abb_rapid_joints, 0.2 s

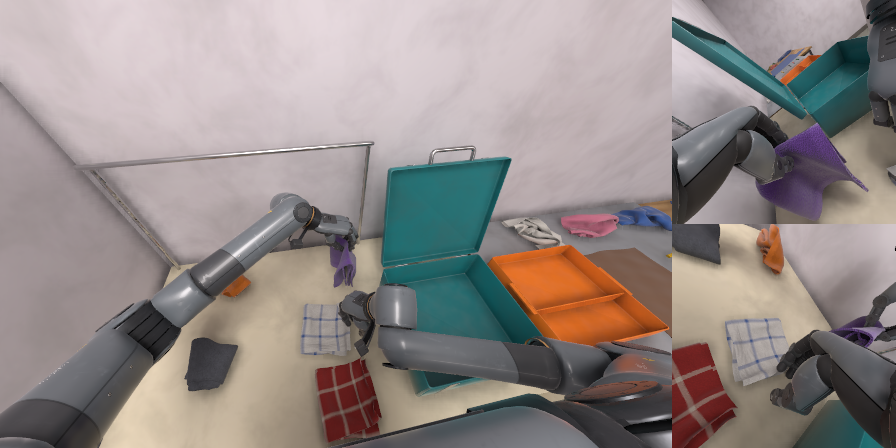R joints 8 59 -59 140 14 -69 46, 345 -105 76, -15 -9 -98, 85 50 -17, 26, tips 17 26 124, 25 68 125, 6 68 125, -14 68 121. L joints 47 22 -47 88 78 -60 -38, 548 -112 154, 0 -22 -98, 0 98 -22, 6, tips 17 -39 122, 25 -61 124, 6 -62 125, -13 -56 121. Torso joints 725. Base. Head -10 45. Camera 130 -14 682, 70 -12 -71, -17 -98 0
T_ROB_R: MoveAbsJ [7.6,58.7,-58.6,140.0,14.3,-68.7,45.8], vmax, fine, tool0;
T_ROB_R: g_MoveTo 26.0;
T_ROB_R: Set_thumb [16.9,25.6,123.5];
T_ROB_R: Set_index [25.5,68.2,124.6];
T_ROB_R: Set_middle [5.6,68.0,124.6];
T_ROB_R: Set_ring [-14.5,67.9,120.7];
T_ROB_L: MoveAbsJ [46.9,21.9,-46.8,87.9,78.1,-60.2,-38.1], vmax, fine, tool0;
T_ROB_L: g_MoveTo 6.4;
T_ROB_L: Set_thumb [17.0,-38.5,122.1];
T_ROB_L: Set_index [24.8,-61.4,124.5];
T_ROB_L: Set_middle [5.6,-61.5,124.7];
T_ROB_L: Set_ring [-13.4,-56.2,121.3];
Set_torso [725.0];
Set_base [0.0,0.0,0.0];
Set_head [-9.9,45.1];

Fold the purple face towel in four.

T_ROB_R: MoveAbsJ [7.6,58.6,-58.7,140.1,14.3,-68.9,45.8], vmax, fine, tool0;
T_ROB_R: g_MoveTo 26.1;
T_ROB_R: Set_thumb [16.9,25.4,123.6];
T_ROB_R: Set_index [25.5,68.3,124.6];
T_ROB_R: Set_middle [5.6,68.1,124.5];
T_ROB_R: Set_ring [-14.7,68.0,120.7];
T_ROB_L: MoveAbsJ [47.9,19.6,-47.9,85.1,79.0,-57.4,-39.1], vmax, fine, tool0;
T_ROB_L: g_MoveTo 0.0;
T_ROB_L: Set_thumb [19.2,-53.9,116.1];
T_ROB_L: Set_index [23.8,-49.3,120.2];
T_ROB_L: Set_middle [5.6,-56.1,122.1];
T_ROB_L: Set_ring [-13.4,-55.6,121.1];
Set_base [-0.1,0.0,0.0];
